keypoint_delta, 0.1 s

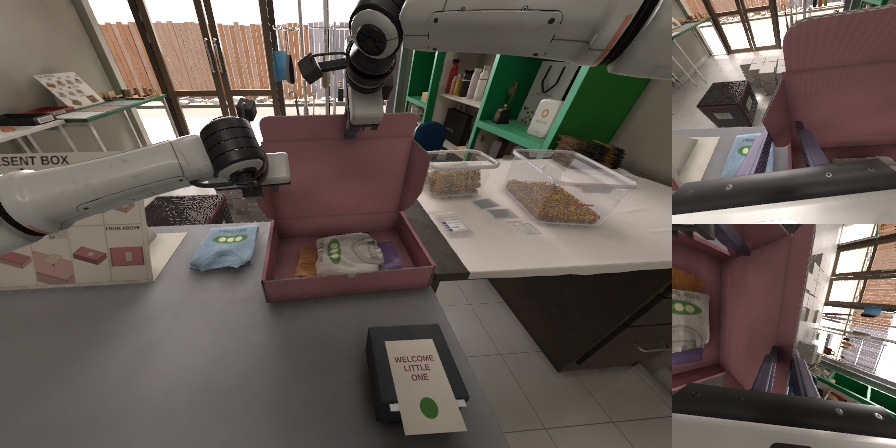R 29 137 546, -9 64 76, -8 -77 64, 23. L -168 258 499, -16 60 78, 98 0 20, 44. Base. Head -6 36. Camera 1249, 0 59 81, 100 0 0

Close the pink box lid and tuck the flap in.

R500502501499495504500501497 L494501501486500494536500509 B500500500
